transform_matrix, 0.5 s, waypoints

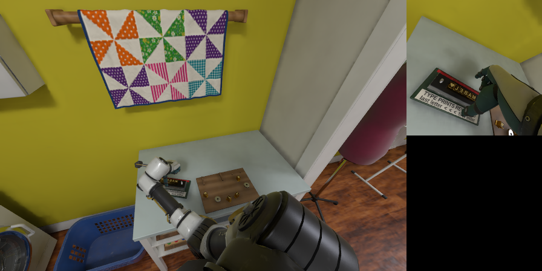R 506 -338 95, 0 1 -100, 49 -87 0, 61, tips 15 -4 125, 15 99 125, 6 44 74, -10 40 66, -21 39 60. Base. Head -50 39. Camera 48 -68 771, 51 -59 -63, -76 -65 0
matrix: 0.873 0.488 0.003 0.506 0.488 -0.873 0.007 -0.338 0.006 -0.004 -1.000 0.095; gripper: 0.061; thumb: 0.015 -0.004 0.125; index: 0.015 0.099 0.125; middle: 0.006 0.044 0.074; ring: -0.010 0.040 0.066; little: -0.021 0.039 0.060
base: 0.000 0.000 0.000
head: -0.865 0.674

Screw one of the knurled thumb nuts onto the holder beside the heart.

matrix: 0.964 0.238 0.122 0.408 0.235 -0.971 0.034 -0.376 0.127 -0.004 -0.992 0.090; gripper: 0.033; thumb: 0.015 0.012 0.125; index: 0.015 0.081 0.126; middle: 0.006 0.043 0.074; ring: -0.010 0.040 0.065; little: -0.022 0.039 0.058
